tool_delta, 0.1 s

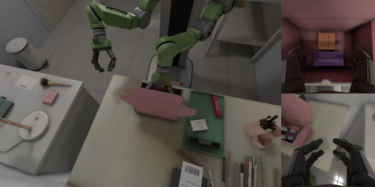R -217 537 419, 7 66 -75, -100 0 -9, 26, tips 18 -21 147, 18 21 146, -18 21 146, -18 -21 146. L 40 643 304, -12 90 -43, -96 0 27, 123, tips 18 69 147, 18 -70 147, -18 -70 147, -18 69 147. Base. Camera 691, -7 89 45, 100 8 0

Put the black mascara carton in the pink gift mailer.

R500500500500500500501t500500499i500500500m500500500r500500500 L520491466500500500499t500500500i500500500m500500500r500500500 B500500500
